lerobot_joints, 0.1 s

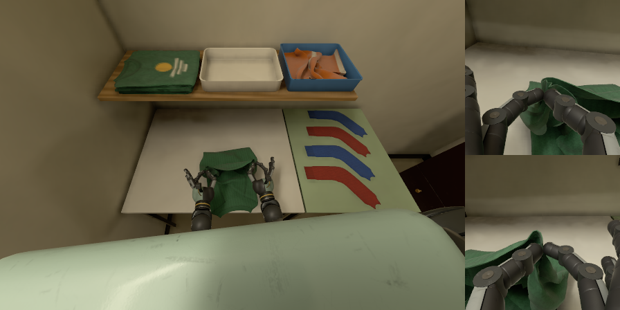R joints -23 21 -37 100 37 12 104, 459 -157 919, 99 9 -7, 9 -100 0, 0, tips 0 -9 145, 23 78 145, 0 8 148, -23 77 145. L joints -10 21 -62 98 60 -3 104, 446 85 912, 98 -5 -18, -5 -100 -1, 0, tips 0 11 143, 23 -84 143, 0 -6 146, -23 -86 142. Torso joints 885. Base. Head -6 59. Camera 119 -8 1596, 51 -6 -86, -11 -99 0
{"right_j1.pos": -23.5, "right_j2.pos": 21.2, "right_j3.pos": -36.6, "right_j4.pos": 100.0, "right_j5.pos": 37.0, "right_j6.pos": 12.1, "right_j7.pos": 104.0, "right_grip.pos": 0, "right_thumb_x.pos": 0.0, "right_thumb_y.pos": -8.8, "right_thumb_z.pos": 144.6, "right_index_x.pos": 23.0, "right_index_y.pos": 77.9, "right_index_z.pos": 145.0, "right_middle_x.pos": 0.0, "right_middle_y.pos": 8.0, "right_middle_z.pos": 147.9, "right_ring_x.pos": -23.0, "right_ring_y.pos": 77.4, "right_ring_z.pos": 145.1, "left_j1.pos": -10.4, "left_j2.pos": 21.5, "left_j3.pos": -62.2, "left_j4.pos": 97.9, "left_j5.pos": 59.6, "left_j6.pos": -2.6, "left_j7.pos": 103.6, "left_grip.pos": 0, "left_thumb_x.pos": 0.0, "left_thumb_y.pos": 10.5, "left_thumb_z.pos": 143.4, "left_index_x.pos": 23.0, "left_index_y.pos": -83.6, "left_index_z.pos": 143.3, "left_middle_x.pos": 0.0, "left_middle_y.pos": -5.7, "left_middle_z.pos": 146.5, "left_ring_x.pos": -23.0, "left_ring_y.pos": -86.4, "left_ring_z.pos": 141.6, "t1.pos": 884.6, "forward.pos": 0.0, "left.pos": 0.0, "turn_left.pos": 0.0, "pan.pos": -6.3, "tilt.pos": 58.8}

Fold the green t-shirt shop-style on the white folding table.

{"right_j1.pos": -23.6, "right_j2.pos": 21.3, "right_j3.pos": -36.6, "right_j4.pos": 99.7, "right_j5.pos": 36.8, "right_j6.pos": 12.3, "right_j7.pos": 104.3, "right_grip.pos": 0, "right_thumb_x.pos": 0.0, "right_thumb_y.pos": 23.1, "right_thumb_z.pos": 123.2, "right_index_x.pos": 23.0, "right_index_y.pos": 78.3, "right_index_z.pos": 145.1, "right_middle_x.pos": 0.0, "right_middle_y.pos": -39.1, "right_middle_z.pos": 108.3, "right_ring_x.pos": -23.0, "right_ring_y.pos": 77.5, "right_ring_z.pos": 145.0, "left_j1.pos": -10.3, "left_j2.pos": 21.4, "left_j3.pos": -62.6, "left_j4.pos": 97.2, "left_j5.pos": 60.0, "left_j6.pos": -2.4, "left_j7.pos": 104.1, "left_grip.pos": 0, "left_thumb_x.pos": 0.0, "left_thumb_y.pos": -19.8, "left_thumb_z.pos": 124.3, "left_index_x.pos": 23.0, "left_index_y.pos": -88.6, "left_index_z.pos": 139.7, "left_middle_x.pos": 0.0, "left_middle_y.pos": 37.9, "left_middle_z.pos": 109.6, "left_ring_x.pos": -23.0, "left_ring_y.pos": -87.1, "left_ring_z.pos": 141.2, "t1.pos": 884.3, "forward.pos": -0.1, "left.pos": -0.1, "turn_left.pos": 0.0, "pan.pos": -6.3, "tilt.pos": 58.8}
